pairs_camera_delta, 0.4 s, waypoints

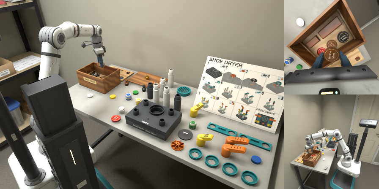R -283 -212 1438, 5 83 56, -40 -50 77, 50. Base. Camera 752, -4 -83 -55

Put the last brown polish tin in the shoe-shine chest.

position x=+1 y=+26 z=+20 grip=-12 | base forward=+0 left=+0 turn_left=+0.0
